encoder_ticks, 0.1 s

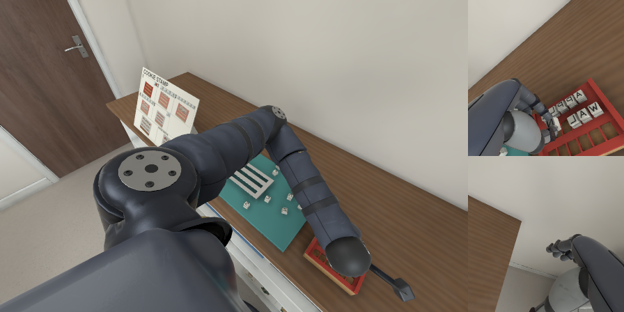R joints 114 52 -75 114 84 -97 61, 486 -200 470, 0 0 -100, 100 0 0, 96, tips 15 -12 123, 21 106 124, 4 106 125, -13 107 122, -28 104 102. L joints 74 26 -109 121 30 -96 120, 437 76 78, 4 2 -100, -95 -30 -4, 3, tips 15 -34 124, 16 -58 126, 7 -45 63, -10 -43 57, -22 -41 51. Torso joints 821. Base. Head 59 47. Camera 92 67 652, 35 58 -73, 85 -52 0
3340,2636,1195,3342,3005,939,2738,96,15,-12,123,21,106,124,4,106,125,-13,107,122,-28,104,102,2891,2344,809,3421,2385,955,3417,3,15,-34,124,16,-58,126,7,-45,63,-10,-43,57,-22,-41,51,821,0,0,2048,2716,2584

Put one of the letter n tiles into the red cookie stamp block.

3340,2635,1195,3342,3006,939,2738,96,15,-12,123,21,106,124,4,106,125,-13,107,122,-28,104,102,2885,2335,804,3409,2370,969,3409,0,18,-47,120,18,-46,121,7,-45,63,-11,-43,56,-22,-42,51,821,0,0,2048,2715,2584
